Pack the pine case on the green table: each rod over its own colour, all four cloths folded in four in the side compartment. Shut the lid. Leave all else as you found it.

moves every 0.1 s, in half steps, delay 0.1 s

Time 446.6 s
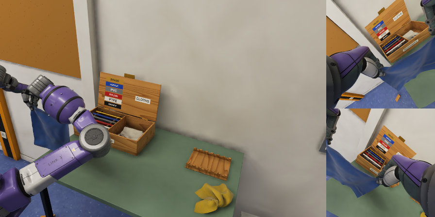C528 R402630467502600507532493594000t515541625i521551626m504547625r488547621e451613402 L356630487504600506452507412000t515462626i522450625m505450627r488453621e272610467

hold
hold
R500508497 L499508498501500502500
R501518494 L500516497
R502528493 L499526496
R502534493 L498532494
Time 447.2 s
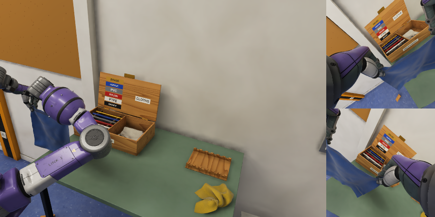C528 R402632467502600507532493594000t515541625i521551626m504547625r488547621e452614401 L356632487503600507452507412000t515462626i522450625m505450627r488453621e272611467

R503536495 L497536497
R505536496 L498536501e489510499
R509534505 L502534509502500499500
R513530516500500497500 L507530518
R514524524 L510524525
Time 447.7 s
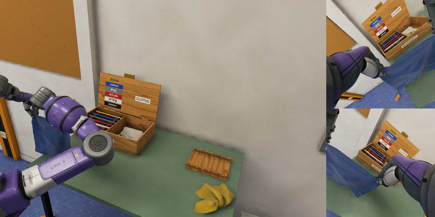C528 R403641466502600507532493594000t515541625i521551626m504547625r488547621e455619400 L356641487503600507452508412000t515462626i522450625m505450627r488453621e270614468

R514520530502500499500 L512520531502500499500
R515518532503500500500e501510502 L512516534
R515516532504500499500e502504499 L512516534502500499500
R517514530e501508502 L512516531504500499500
R515518529503500497500 L512518531
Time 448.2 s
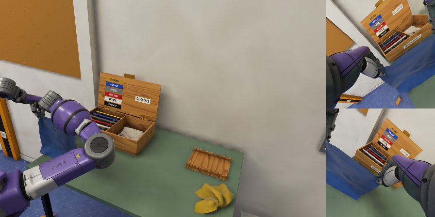C528 R407647474503600509532491594000t515541625i521551626m504547625r488547621e455622401 L360646495504600508452509413000t515462626i522450625m505450627r488453621e272618470

R515520529 L511520530503500497500
R515524529504500499500 L511524530503500497500
R513522528504500499500 L510524528504500499500
R513526526504500499500 L510524528504500499500
R513524526504500499500 L510526528503500497500
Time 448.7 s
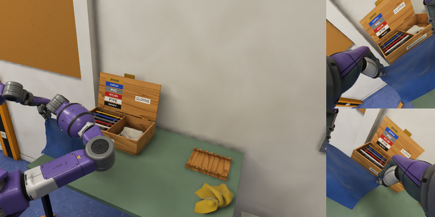C528 R410652482504599511532488594000t515541625i521551626m504547625r488547621e454626403 L363652502506599511452513413000t515462626i522450625m505450627r488453621e274621471

R513526526504500499500 L510526528505500496500
R513526526505500496500 L510526528506500498500
R513528526505500496500 L510526525504500499500
R513528523506500498500 L509528524504500499500
R512528521 L507530525506500498500e503512503
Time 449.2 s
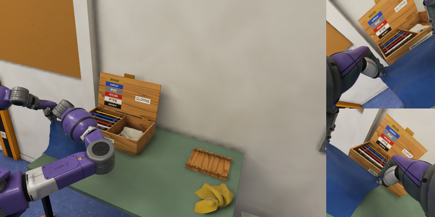C528 R413659488506599515531484594000t515541625i521551626m504547625r488547621e454631404 L366659509507599515452516414000t515462626i522450625m505451627r488453621e276626473

R512530521506500498500e500512500 L508532522505500496500e501512504
R512530521506500498500 L508530522505500496500
R511532520506500498500 L508532522506500498500
R509534518506500498500 L506532521506500498500m500506497
R508526514506502498500 L505524516505500496500
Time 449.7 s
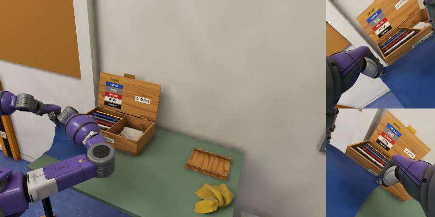C528 R416667494507598520531479593000t515541625i521551626m504547625r488547621e454635404 L369667515510598519453521415000t515462626i522450625m505451627r488453621e277630474

R506518511 L502518512503500497500
R505508506 L501510507
R504502502502500499500
R503500500
hold
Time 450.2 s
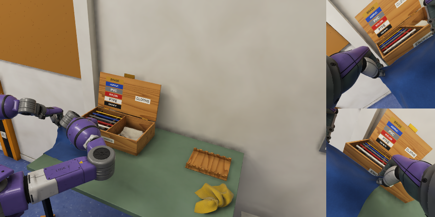C528 R417671497508597522531476592000t515541625i521551626m504547625r488547621e454638405 L370671518511597521453524415000t515462626i522450625m504451627r488453621e278633474

hold
hold
hold
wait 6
R499502496501500502500 L495502497502498499500
R495506491503500500500 L491506492504498499500
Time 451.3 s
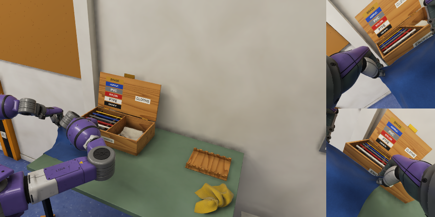C528 R417672497508597523531476592000t515541625i521551626m504547625r488547621e454638405 L370671518512597521453524415000t515462626i522450625m504451627r488453621e278633474

R492512486504500499500 L489512486504498499500
R488516482506500498500 L486516483505500496500
R488516479506502498500 L485516478505500496500
R487514477506502498500 L485516478506500498500
R487514477506500498500 L487514477506500498500
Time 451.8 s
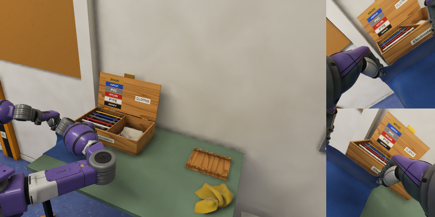C528 R414675492509596527531471590000t515541625i521551626m504547625r488547621e455641403 L367675513514596526454529416000t515463626i522450625m504451627r488453621e273635473

R487516477504500499500e507506489 L487514477503500497500e482504494
R488516476504500499500 L487516477503500497500
R488514479506500498500 L487516477506500498500
R488518479 L488518479506500498500
R490518478504500499500 L488518479505500496500
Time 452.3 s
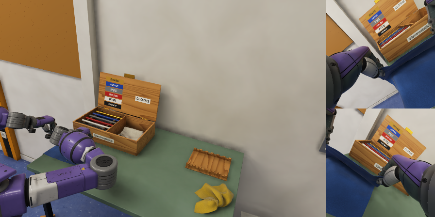C528 R410679486511594532531466589000t515541625i521551626m504547625r488547621e456644400 L364679507516594531455535418000t515463626i522450625m504451627r488453621e269638471

R491518479506500498500 L488518479503500497500
R488520479506500498500 L488520479504500499500
R488522479503500497500 L489522480506500498500
R491522479505500496500 L489522480505500496500
R491520482506500498500 L491522482503500497500
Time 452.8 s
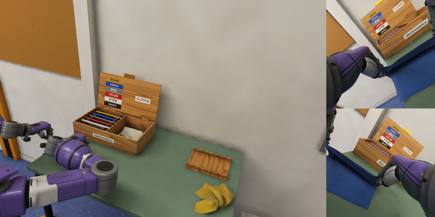C528 R407684481512592537530461587000t515541625i521551626m504547625r488547621e457648398 L361684502519592535456540419000t515463626i522450625m504451627r488453621e265642469

R491522482504500499500e502512493 L491522482504500499500
R493524482504500499500e501510494 L492524483504500499500
R495524484504500499500 L492522483503500497500
R494520487 L494520487503500497500
R495514491502500499500 L495514491e497504497
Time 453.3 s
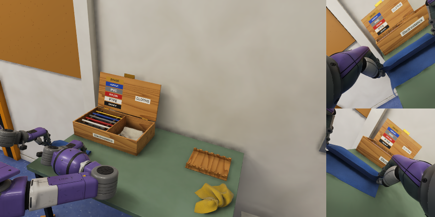C528 R405690476513590541530457585000t515541625i521551626m504547625r488547621e457652397 L359690497520590538457543421000t515463626i522450625m504451627r488453621e263647467

R498508494 L497508497e500498500
L499502498
hold
hold
hold
R499500498t501513496 L500500497
